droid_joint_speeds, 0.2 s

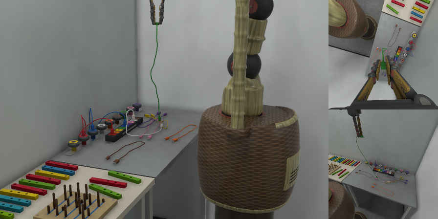R joints 3 -11 7 102 -3 79 57, 444 -31 575, 4 -5 -100, 86 52 1, 16. Torso joints 296. Base. Camera -596 1581 734, 51 -81 -28, -85 -53 0

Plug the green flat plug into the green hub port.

[0.26, 0.03, 0.21, 0.28, 0.63, -0.21, 0.50, 1.00, 0.000, 0.000, 0.000, 0.00]
